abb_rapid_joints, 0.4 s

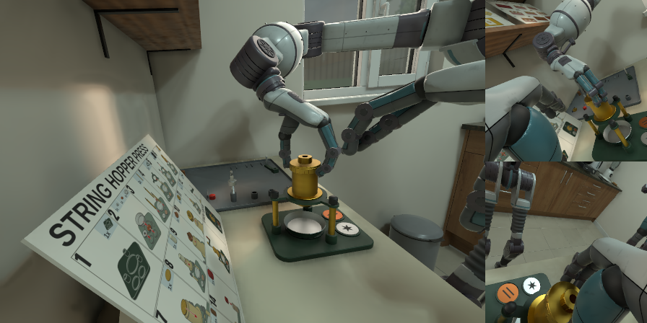R joints 115 34 -107 97 132 -70 -87, 595 -29 182, 1 0 -100, -74 67 -1, 64, tips 21 15 154, 34 99 155, 9 99 155. L joints -19 110 14 133 44 2 41, 535 192 234, 26 -36 -90, -51 73 -45, 119, tips 21 14 152, 30 -130 154, 6 -130 154. Torso joints 515. Base. Camera 742 435 344, -1 -95 -30, -100 4 -7
T_ROB_R: MoveAbsJ [114.5,33.9,-107.4,96.9,131.6,-70.2,-87.5], vmax, fine, tool0;
T_ROB_R: g_MoveTo 63.6;
T_ROB_R: Set_thumb [20.8,15.0,153.6];
T_ROB_R: Set_index [33.9,99.3,154.7];
T_ROB_R: Set_middle [8.7,98.7,154.9];
T_ROB_L: MoveAbsJ [-18.6,110.1,14.3,133.1,44.1,2.3,40.6], vmax, fine, tool0;
T_ROB_L: g_MoveTo 119.0;
T_ROB_L: Set_thumb [21.4,13.6,151.9];
T_ROB_L: Set_index [29.9,-129.7,153.6];
T_ROB_L: Set_middle [5.8,-130.3,154.4];
Set_torso [514.7];
Set_base [0.0,0.0,0.0];

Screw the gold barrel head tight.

T_ROB_R: MoveAbsJ [117.3,39.1,-111.5,103.9,128.1,-52.9,-65.9], vmax, fine, tool0;
T_ROB_R: g_MoveTo 45.6;
T_ROB_R: Set_thumb [22.2,31.7,151.2];
T_ROB_R: Set_index [32.8,90.5,153.7];
T_ROB_R: Set_middle [8.8,90.1,152.6];
T_ROB_L: MoveAbsJ [-19.4,110.0,14.8,133.0,44.1,2.3,40.4], vmax, fine, tool0;
T_ROB_L: Set_thumb [21.3,13.5,151.9];
T_ROB_L: Set_index [30.0,-129.6,153.6];
T_ROB_L: Set_middle [5.8,-130.1,154.5];
Set_torso [516.3];
Set_base [0.1,0.1,0.0];
